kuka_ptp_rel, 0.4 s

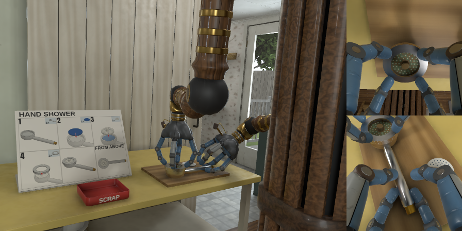R joints -25 5 23 68 51 -72 37, 574 6 46, 10 76 -64, 64 -55 -54, 40, tips 0 -30 179, 30 0 179, 0 29 179, -30 0 179. L joints -10 0 0 92 0 -92 161, 533 159 72, 0 0 -100, 87 -49 0, 70, tips 0 46 176, 46 1 177, 1 -44 176, -47 1 177. Torso joints 654. Camera -520 546 416, 94 -32 -13, -32 -95 6

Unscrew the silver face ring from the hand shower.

R: GRIP(24.9)
R: SET_ring({ring_x 0.7, ring_y -0.3, ring_z 0.9})
L: PTP_REL {A1 0.10, A2 0.24, A3 -0.08, A4 -0.67, A5 0.07, A6 0.28, A7 -9.53}
L: GRIP(101.7)
L: SET_thumb({thumb_x 0.0, thumb_y 10.3, thumb_z 1.9})
L: SET_index({index_x 14.1, index_y -0.1, index_z 1.9})
L: SET_middle({middle_x -0.2, middle_y -14.1, middle_z 3.0})
L: SET_ring({ring_x -14.9, ring_y 0.5, ring_z 2.1})
